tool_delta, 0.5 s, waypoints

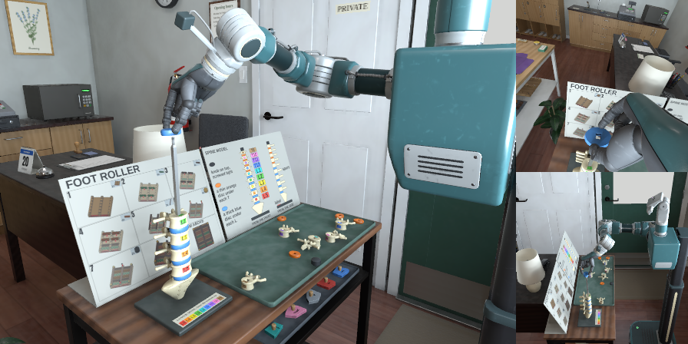R -173 108 739, -35 90 -27, -61 0 80, 15, tips 15 27 124, 16 69 125, 7 45 63, -10 43 56, -21 41 51. Base. Camera 522, 0 27 96, 100 1 0

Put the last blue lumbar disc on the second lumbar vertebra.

R488500523500500500485t500512497i501489498m500500500r500499500l500500500 B500500500
